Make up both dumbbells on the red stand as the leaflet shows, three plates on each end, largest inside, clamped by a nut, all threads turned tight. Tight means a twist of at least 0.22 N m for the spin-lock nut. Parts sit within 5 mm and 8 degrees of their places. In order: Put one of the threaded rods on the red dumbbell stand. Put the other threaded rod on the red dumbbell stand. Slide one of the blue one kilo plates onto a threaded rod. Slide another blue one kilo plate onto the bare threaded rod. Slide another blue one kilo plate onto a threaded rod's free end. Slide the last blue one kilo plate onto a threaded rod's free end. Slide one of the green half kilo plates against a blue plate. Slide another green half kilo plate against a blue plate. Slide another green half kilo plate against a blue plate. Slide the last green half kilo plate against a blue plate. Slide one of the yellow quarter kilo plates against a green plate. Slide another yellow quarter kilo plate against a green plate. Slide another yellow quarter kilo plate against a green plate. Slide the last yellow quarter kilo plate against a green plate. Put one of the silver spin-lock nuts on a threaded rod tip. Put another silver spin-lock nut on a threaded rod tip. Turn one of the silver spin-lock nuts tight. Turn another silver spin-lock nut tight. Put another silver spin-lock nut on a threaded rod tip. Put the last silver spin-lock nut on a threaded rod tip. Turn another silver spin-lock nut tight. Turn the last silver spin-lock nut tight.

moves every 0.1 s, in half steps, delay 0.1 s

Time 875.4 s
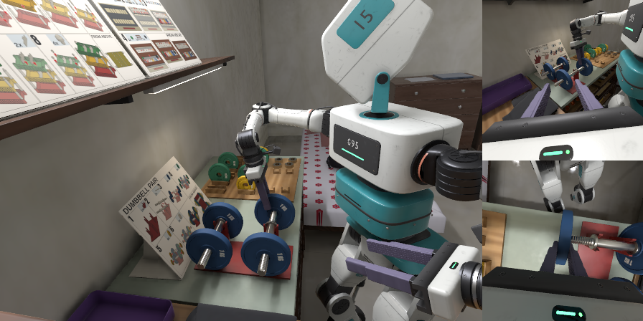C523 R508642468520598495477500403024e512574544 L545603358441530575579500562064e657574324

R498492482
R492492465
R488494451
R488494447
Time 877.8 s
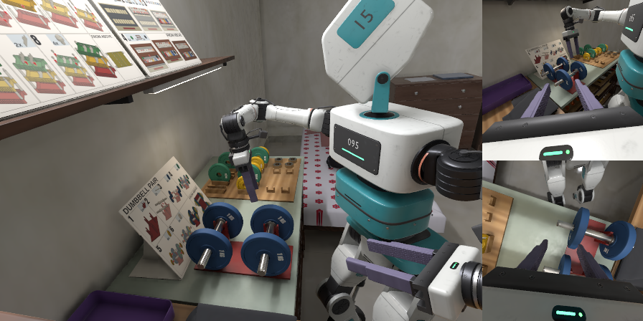C523 R495626465518598497495498400076e509568537 L545603358441530575579500562064e657574324

R459508605498462504533
R459508603499462506500
R459508605499462506500
R459508605499464506500
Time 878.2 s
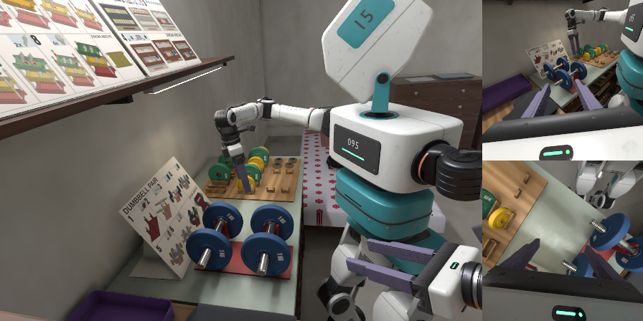C523 R486627488515599499524496403124e517571551 L545603358441530575579500562064e657574324

R459508603499464506500
R459508603499462506500
R459508603498462504500e531502527
R459508603498462504500e529500523
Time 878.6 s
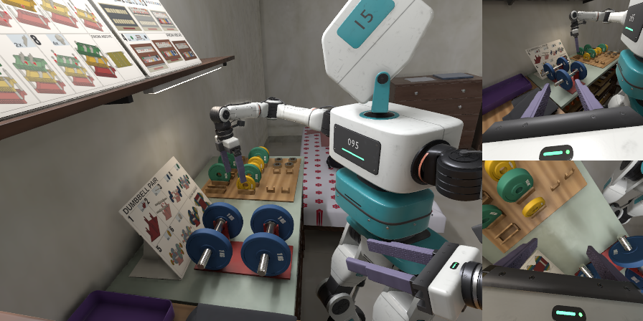C523 R477629512511599501550495414128e526574559 L545603358441530575579500562064e657574324

R459506603499462506500e522502518
R459508603499464508500
R457508603499464508500
R457508603499462506500
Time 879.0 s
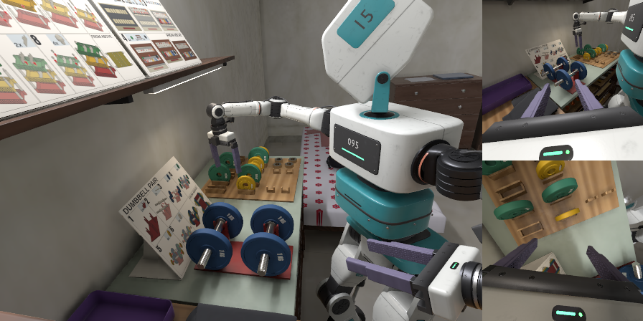C523 R468631535507600501573496431128e531575564 L545603358441530575579500562064e657574324

R457506603499462506500
R457506601499462506500
R459510599499464506500
R463520585501468506500
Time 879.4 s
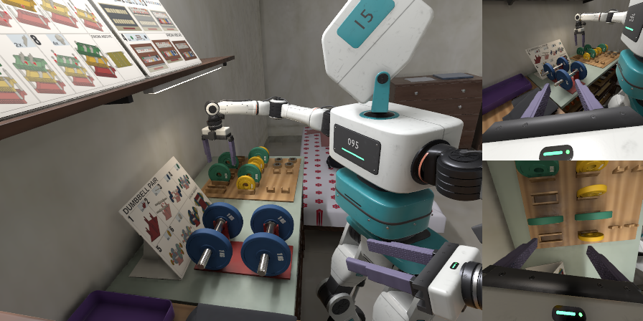C523 R459632558503600500589497455128e531575564 L545603358441530575579500562064e657574324

R471526566501476506500
R480522538500486504500
R490516515502494504500
hold
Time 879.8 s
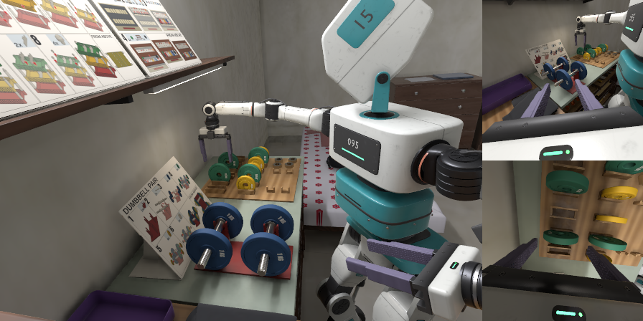C523 R454637572501600499596499471128e527576560 L545603358441530575579500562064e657574324

R498502500
R498500500500500500500
hold
hold
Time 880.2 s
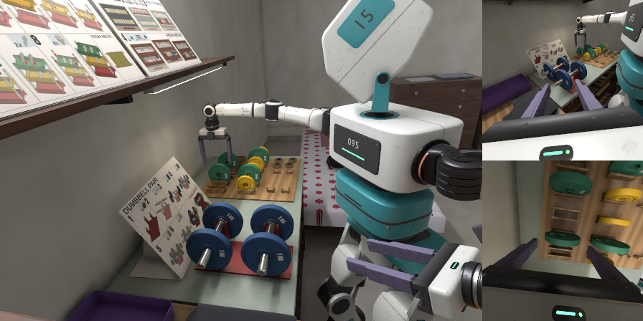C523 R453638573500600500596500473128e527577561 L545603358441530575579500562064e657574324

hold
hold
R500516498
R500536498e502504500
R498564498e500510500
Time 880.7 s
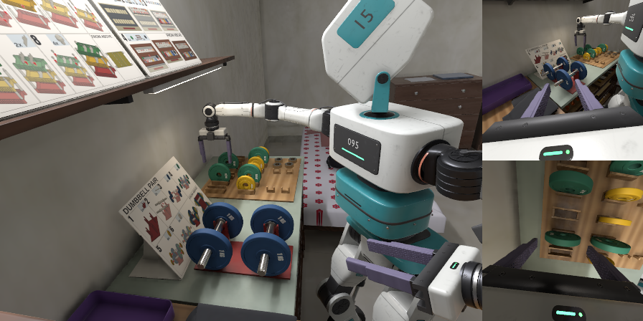C523 R453638573500600500596500473128e527577561 L545603358441530575579500562064e657574324

R498582498
R500582500
R500570502
R500550500
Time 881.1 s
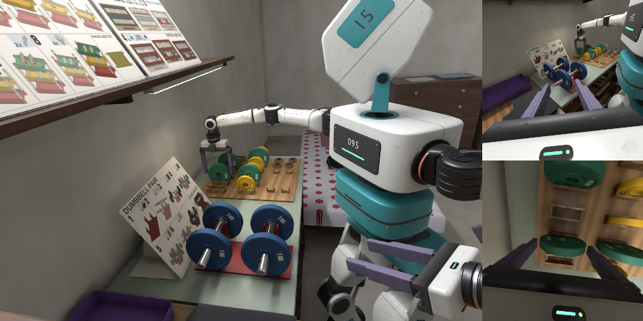C523 R453656573500600500596500473128e526581560 L545603358441530575579500562064e657574324

R500530500
R500512500
hold
hold
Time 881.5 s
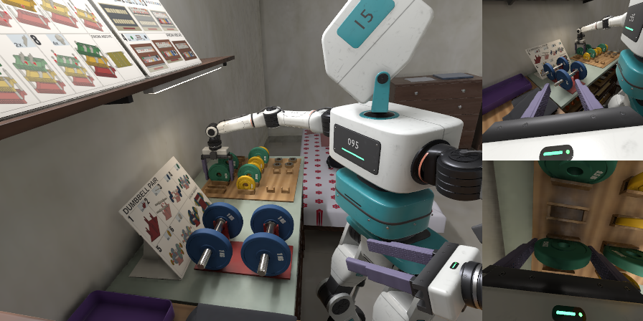C523 R453663573500600500596500473128e526584559 L545603358441530575579500562064e657574324

R500498500500500500477
hold
R500500500
hold
hold
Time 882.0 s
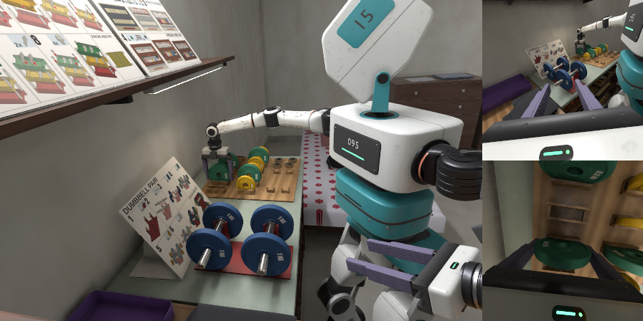C523 R453663573500600500596500473119e526584560 L545603358441530575579500562064e657574324

hold
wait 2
R500480500
R500458498
R497428490500500504500
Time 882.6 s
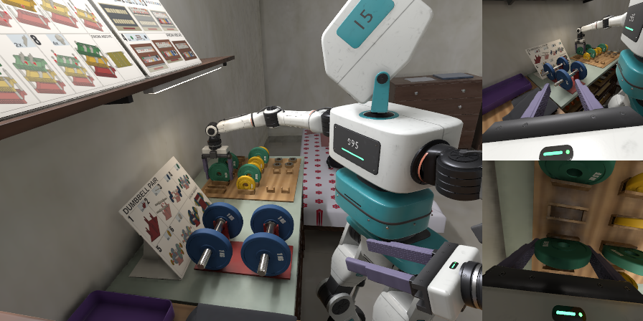C523 R453661573500600500596500473119e526583560 L545603358441530575579500562064e657574324

R498410480503500506500
R495420452504498516500
R492440426505498524500
R492454408505500528500
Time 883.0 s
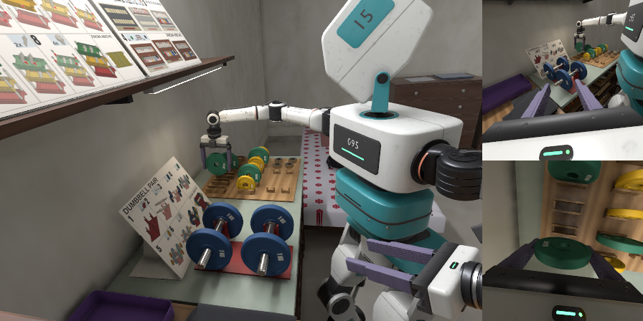C523 R452646567494600502596507473119e531579564 L545603358441530575579500562064e657574324

R491458400505500528500
R491460400505498528500
R491458400505498528500
R493460400505498526500e496492496
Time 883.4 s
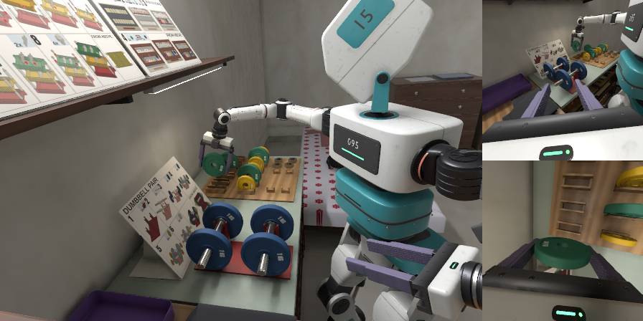C523 R450637547472596507592529475119e539578569 L545603358441530575579500562064e657574324

R493460398505498526500e485488488
R493460398507498523500
R495458400506500521500
R495458400504500518500
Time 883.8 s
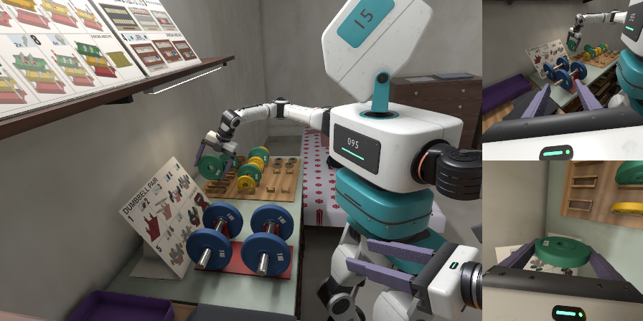C523 R448628522451587512584550478119e535576567 L545603358441530575579500562064e657573324

R495460400502498516500
R495460400504498516500
R495460402504498514500e441478442
R497460400503498510500e440472432
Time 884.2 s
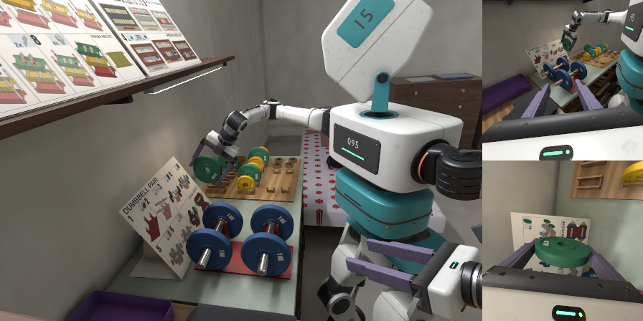C523 R447620502442580514578560479119e524575558 L545603358441530575579500562064e657573324

R499460400501500508500e441478424
R499462400501500506500e447476421
R499466400500498504500
R498474396
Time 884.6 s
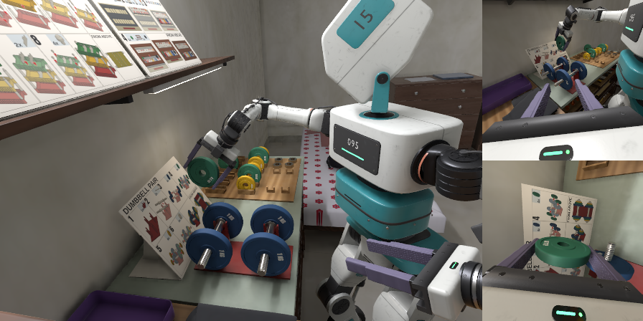C523 R446611477437576515574565481119e511569541 L545603358441530575579500562064e657574324

R500484393500498500500
R502492395500498496500
R502498395499498494500
R502502393497500492500e482492395
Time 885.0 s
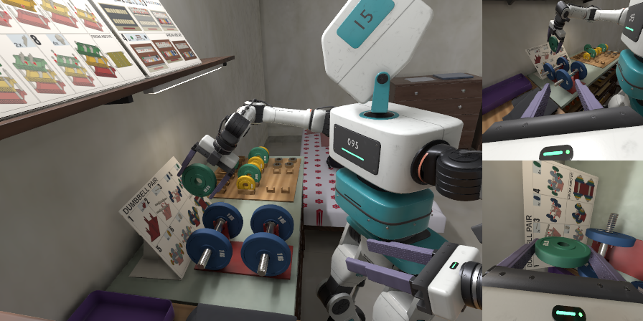C523 R446609454439578514575563481119e502566520 L545603358441530575579500562064e657574324

R502504391497498490500e490492394
R502504393497498488500e498494396
R504506393496498486500e506500393
R502516395496498486500e514504394
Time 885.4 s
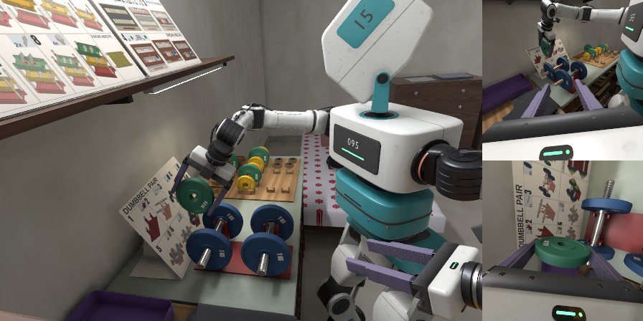C523 R447610430446583513581555480119e500565497 L545603358441530575579500562064e657574324

R503530399494498487500e521508397
R502546409494498487500
R503562419497498488500
R503578433497498490500
